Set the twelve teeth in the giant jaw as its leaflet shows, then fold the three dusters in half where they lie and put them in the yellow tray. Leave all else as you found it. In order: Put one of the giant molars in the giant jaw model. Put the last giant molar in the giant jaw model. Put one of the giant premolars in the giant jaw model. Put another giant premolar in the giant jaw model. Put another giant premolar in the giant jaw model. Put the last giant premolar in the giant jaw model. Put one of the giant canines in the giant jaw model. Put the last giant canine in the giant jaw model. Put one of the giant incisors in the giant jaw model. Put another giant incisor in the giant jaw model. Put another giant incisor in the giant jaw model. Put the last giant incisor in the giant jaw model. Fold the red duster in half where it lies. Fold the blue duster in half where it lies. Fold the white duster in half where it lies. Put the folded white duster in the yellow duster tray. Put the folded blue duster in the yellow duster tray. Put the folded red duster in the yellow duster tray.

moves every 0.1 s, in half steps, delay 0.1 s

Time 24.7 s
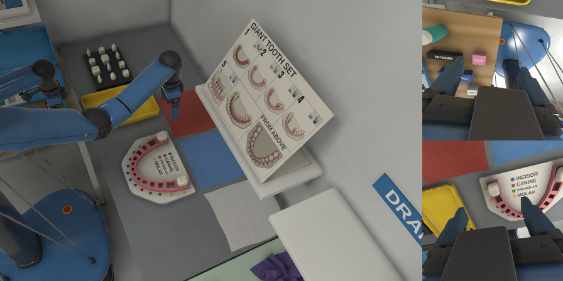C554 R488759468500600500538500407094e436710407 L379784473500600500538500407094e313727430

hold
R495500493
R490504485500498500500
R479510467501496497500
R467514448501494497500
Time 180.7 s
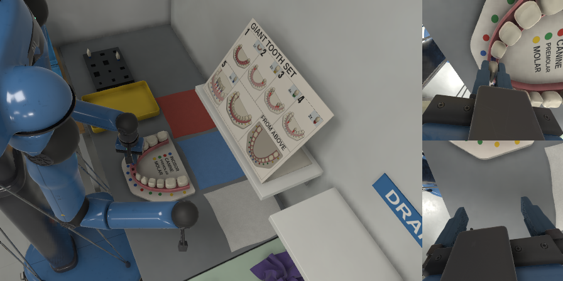C554 R499782367488593534594500533094e427740353 L454798431500600500600500494015e379739457

L500504500
L500504500
L500504500
hold
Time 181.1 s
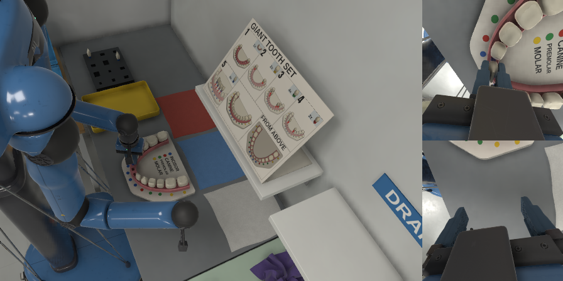C554 R499782367488593534594500533094e427740353 L454799431500600500600500494015e379739457

hold
L500500500
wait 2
L500502500
L500506500
L500512500
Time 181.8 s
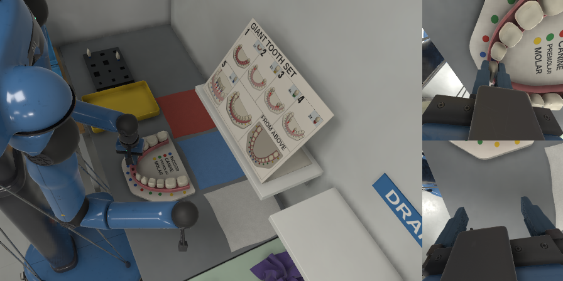C554 R499782367488593534594500533094e427740353 L454799431500600500600500494015e379739457

L500514500
L500514500
L500514500
L500510500
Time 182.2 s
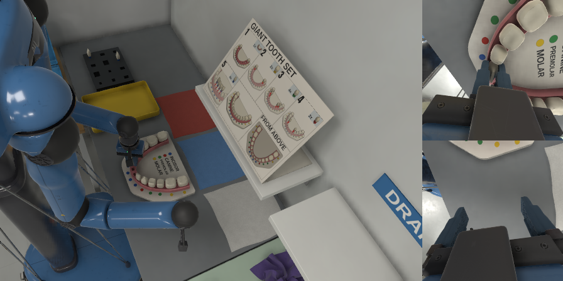C554 R499782367488593534594500533094e427740353 L454803431500600500600500494015e379739457

L500506500
L500506500
hold
hold
L500506500500498500515
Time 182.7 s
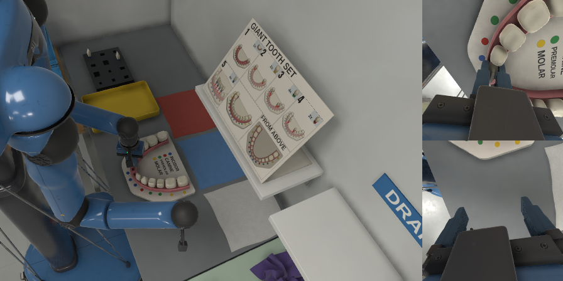C554 R499782367488593534594500533094e427740353 L454803431500600500600500494015e379739457

hold
hold
hold
hold
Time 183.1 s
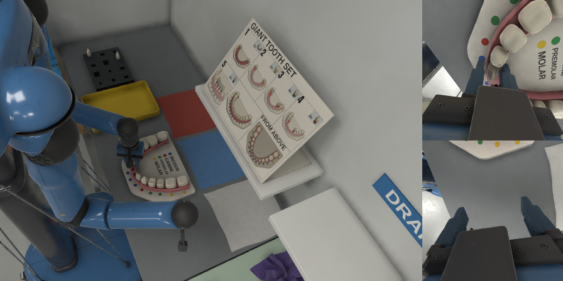C554 R499782367488593534594500533094e427740353 L454804431500600500600500494030e379739457

hold
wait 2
L500488500
L500476500
L500458500
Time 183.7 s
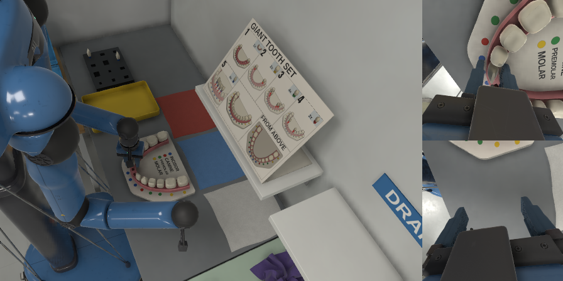C554 R499782367488593534594500533094e427740353 L454803431500600500600500494030e379739457

L500446504
L498450522
L497462542500496500500
L496480568500494500500
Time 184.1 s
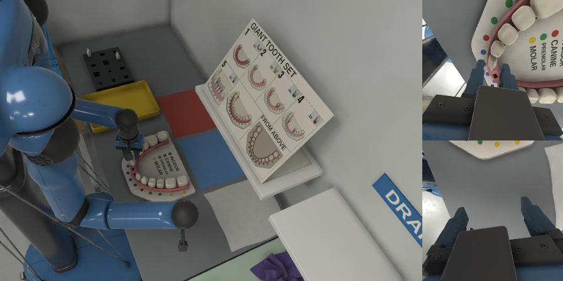C554 R499782367488593534594500533094e427740353 L454793434500600500600500494030e378739457

L497494587500492500500
L496498596500492500500
L495498597503492501500
L495500597503490501500
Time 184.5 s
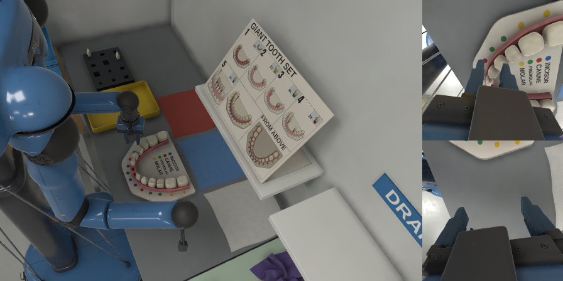C554 R499782367488593534594500533094e427740353 L453790451500600499600500500030e374738452

L496500596502490499500
L496498596502492499500
L496498596503492501500
L497500598503492501500
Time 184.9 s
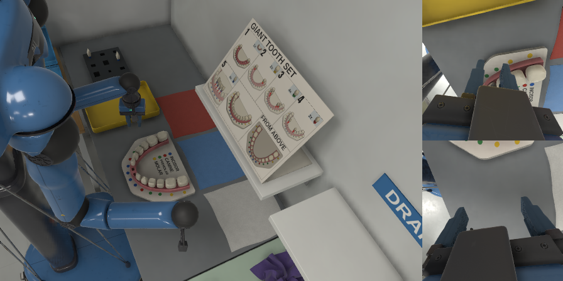C554 R499782367488593534594500533094e427740353 L452790472500600499600500507030e377739446

L495500598503492501500
L493498597503490501500
L490498596502490499500
L488500597502490499500
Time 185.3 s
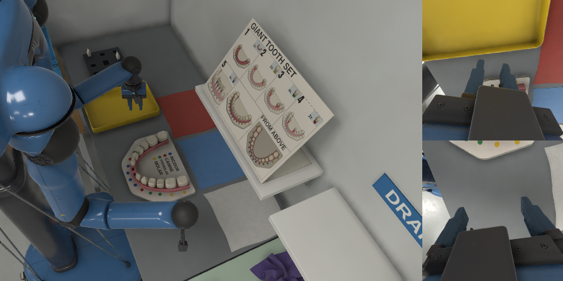C554 R499782367488593534594500533094e427740353 L451789494500600499599500514030e387740447

L488500595501490502500
L485498594501490502500
L481498595503490501500
L479500596503492501500
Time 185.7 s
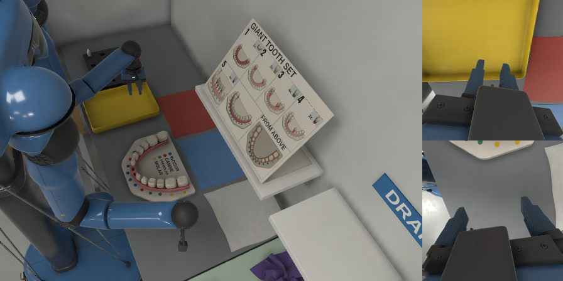C554 R499782367488593534594500533094e427740353 L447789515500600499598500522030e396740455

L477500595502492499500
L472498593502492499500
L468498590501492502500
L466500588501492502500
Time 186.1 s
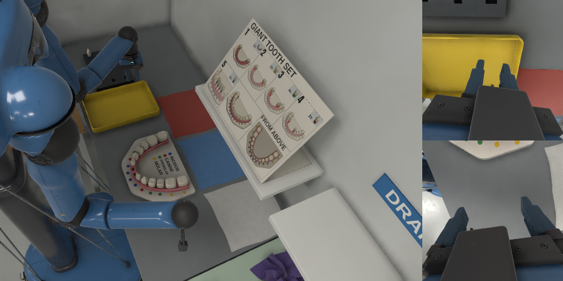C554 R499782367488593534594500533094e427740353 L442789536500600500596500528030e402739467

L461500588502492499500
L458500585502492499500
L455500584501492502500
L455498584501492502500
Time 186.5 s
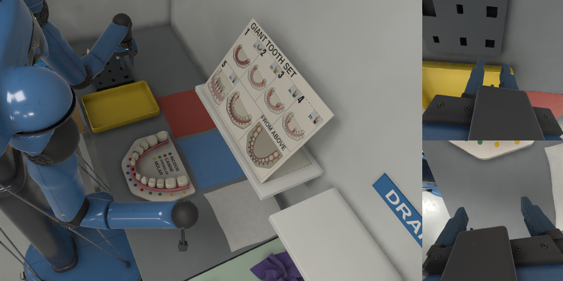C554 R499782367488593534594500533094e427740353 L433789555500600500594500534030e404735481

L455498584502490499500
L455500582502490499500
L459500576500492500500
L467506558501494502500
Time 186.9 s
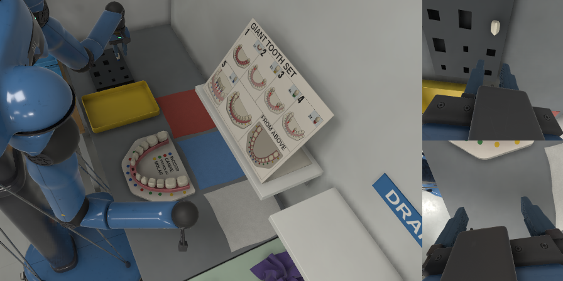C554 R499782367488593534594500533094e427740353 L423790574500600499591500540030e404728496

L478514538503496501500
L490524519
L497532508
L500536500
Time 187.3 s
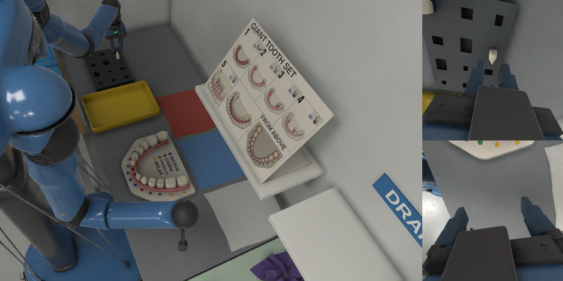C554 R499782367488593534594500533094e427740353 L417793583500600500590500543030e403722506

L500536500
L500536500
L500532500
L500524500
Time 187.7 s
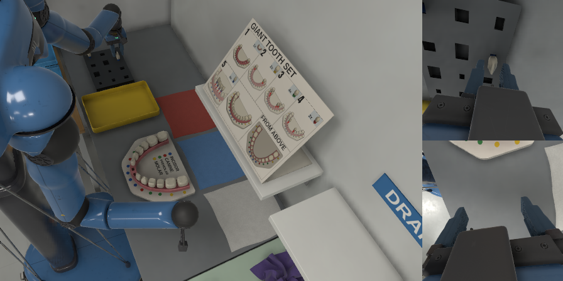C554 R499782367488593534594500533094e427740353 L417801584500600500590500543030e404721508

L500516500
hold
hold
hold
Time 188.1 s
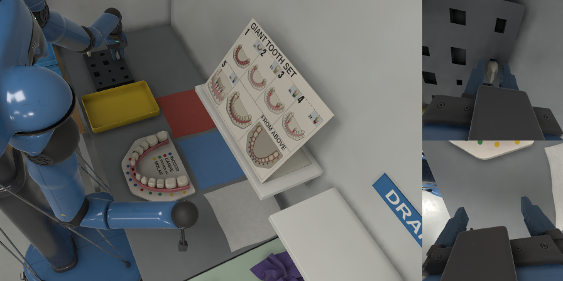C554 R499782367488593534594500533094e427740353 L417805584500600500590500543030e404719510

hold
L500500500500500500470
hold
hold
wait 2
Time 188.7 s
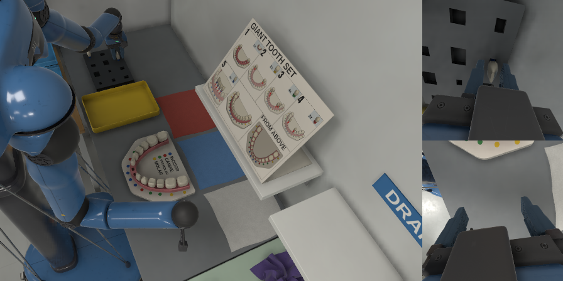C554 R499782367488593534594500533094e427740353 L417805584500600500590500543027e404719509

hold
hold
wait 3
L500490500
L500478500
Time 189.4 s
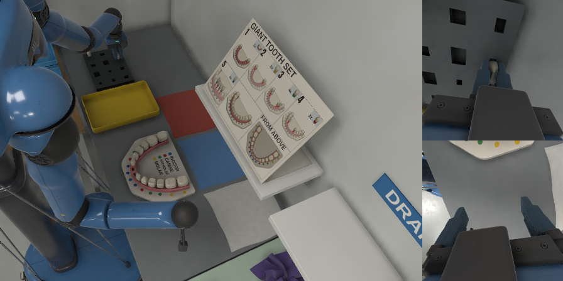C554 R499782367488593534594500533094e427740353 L417805584500600500590500543015e404719509

L500460500
L500444500
L499438498
L502438495
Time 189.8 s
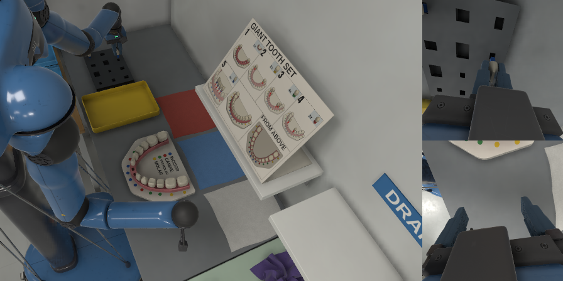C554 R499782367488593534594500533094e427740353 L417797584500600500590500543015e403722506

L513450473
L528466450498502501500
L540482431498504501500
L546494420
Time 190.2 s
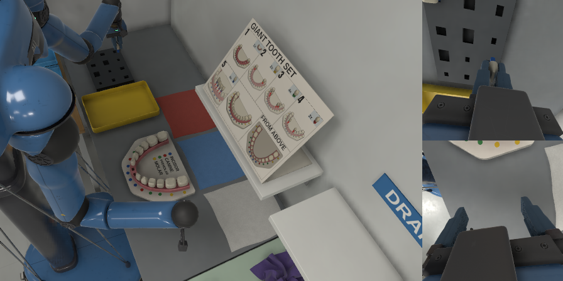C554 R499782367488593534594500533094e427740353 L420786578500600500590500543015e404727500

L550500414499504498500
L550500414
L548500415498502501500
L546500415498504501500
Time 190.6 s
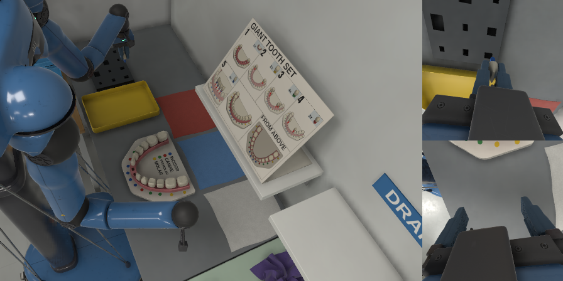C554 R499782367488593534594500533094e427740353 L431785560500600501591500540015e405734484

L544500414
L541500411499502498500
L537500408499504498500
L532500406
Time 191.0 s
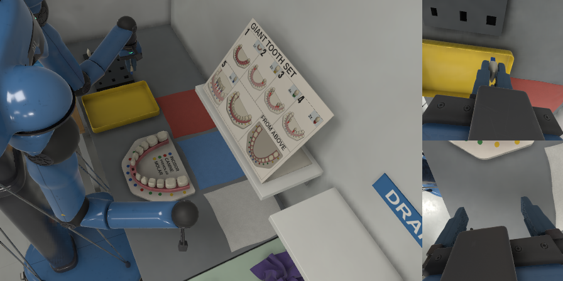C554 R499782367488593534594500533094e427740353 L441785540500600500592500539015e404738471

L528500407498502501500
L524500407498504501500
L521500406
L519500405499504498500
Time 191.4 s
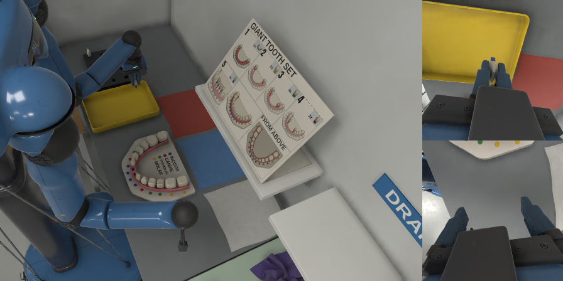C554 R499782367488593534594500533094e427740353 L448784520499600500593500536015e399740458

L516500404499504498500
L514500404
L512500403498504501500
L509500402
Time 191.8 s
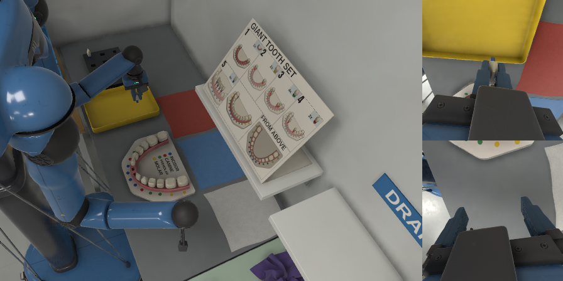C554 R499782367488593534594500533094e427740353 L452784498500600501594500534015e390740449

L507500403499504498500
L505502403499504498500
L504502404
L504500404497502499500
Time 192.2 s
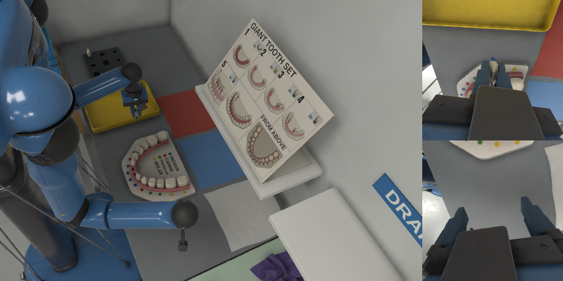C554 R499782367488593534594500533094e427740353 L453784476500600501595500531015e380739447

L503500402497504499500
L505500402498504501500
L505500402498504501500
L505502403
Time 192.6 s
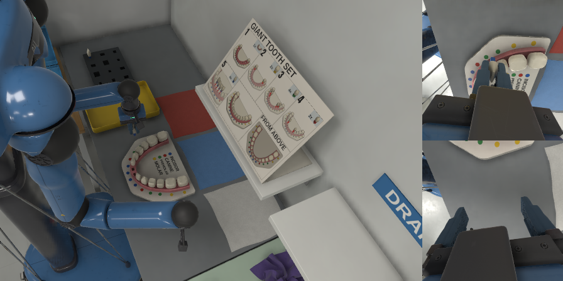C554 R499782367488593534594500533094e427740353 L454784455500600501596500529015e375739451

L505502403497502499500
L505500408497504499500
L503502424
L502508444498502501500
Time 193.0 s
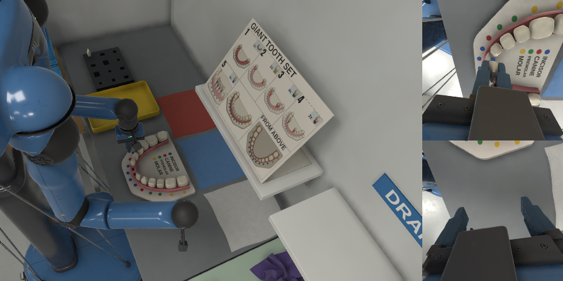C554 R499782367488593534594500533094e427740353 L455784434500600501597499526015e379739456

L504518466
L503526486
L501530497
L500530500
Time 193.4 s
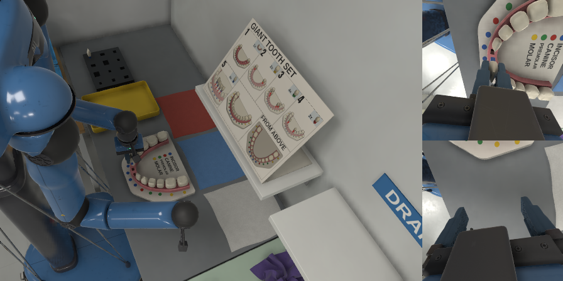C554 R499782367488593534594500533094e427740353 L455788425500600500597500525015e383740457

L500530500
L500526500
L500520500
L500512500
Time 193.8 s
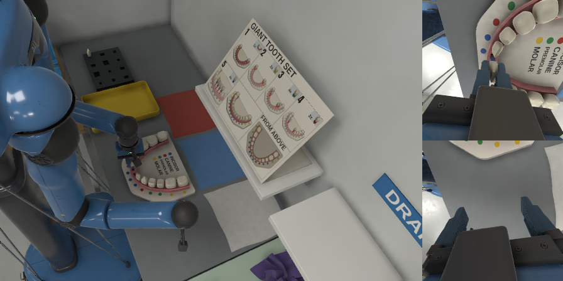C554 R499782367488593534594500533094e427740353 L455795425500600500597500525015e382740457

hold
hold
hold
L500502500
L500506500
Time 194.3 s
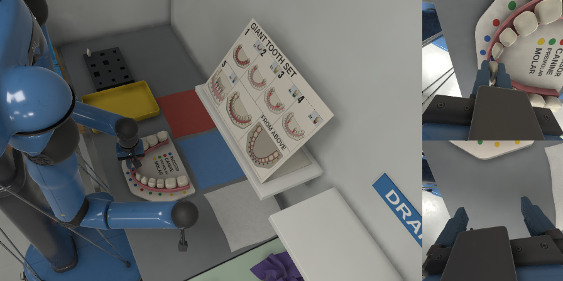C554 R499782367488593534594500533094e427740353 L455796425500600500597500525015e382740457

L500506500
L500504500
L500506500
L498506501
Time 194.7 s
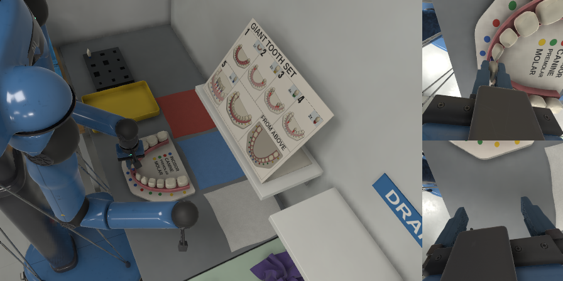C554 R499782367488593534594500533094e427740353 L455798425500600500597500525015e382740457

L500504500
L500504500
hold
hold
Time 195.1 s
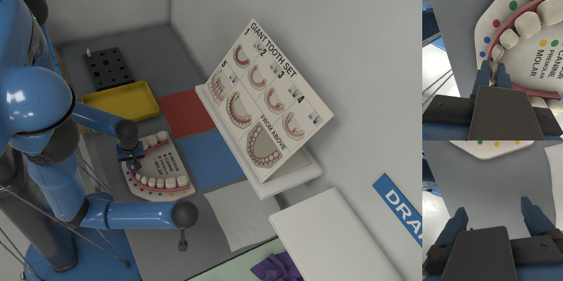C554 R499782367488593534594500533094e427740353 L455799425500600500597500525015e382740457

hold
L500502500
L500506500
L500510500
L500514500
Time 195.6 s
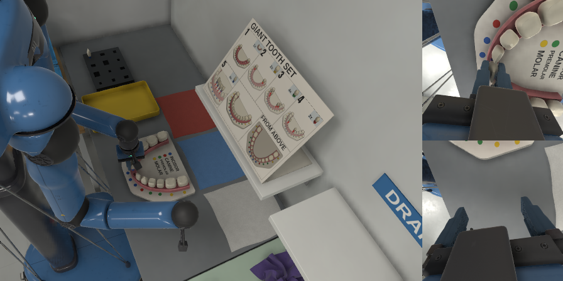C554 R499782367488593534594500533094e427740353 L455800425500600500597500525015e382740457

L500516500
L500514500
L500510500
L500506500
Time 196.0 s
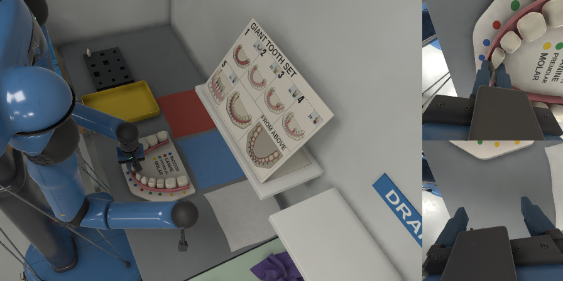C554 R499782367488593534594500533094e427740353 L455803425500600500597500525015e382740457

L500506500
hold
hold
L500508500500500500515
hold
